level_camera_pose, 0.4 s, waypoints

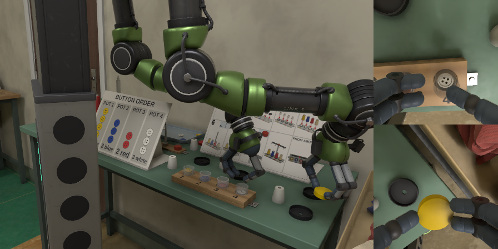R 331 337 637, 1 100 -4, 30 -4 -95, 33, tips 0 -27 130, 12 24 130, -12 24 130. L 163 377 783, -3 100 3, 68 4 -74, 23, tips 0 20 129, 12 -20 131, -12 -20 131. Base. Camera 429, 1 27 96, 100 -3 0
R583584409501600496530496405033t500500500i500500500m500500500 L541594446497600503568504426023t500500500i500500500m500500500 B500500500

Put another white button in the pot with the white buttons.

R583584410502600496530496405018t500505498i500496499m500495497 L527592482497600503567504426024
